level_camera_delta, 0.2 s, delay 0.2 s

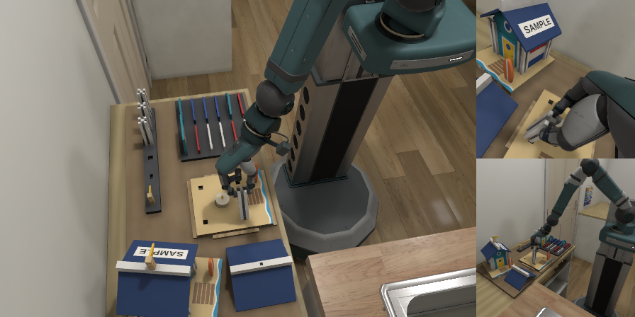R 12 736 403, 22 93 -30, -97 18 -15, 6, tips 15 32 125, 16 63 126, 6 44 67. Base. Camera 1741, 0 83 56, 100 -1 0

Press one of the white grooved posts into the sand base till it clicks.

R495506507505504493494t500506499i501494498m500500500
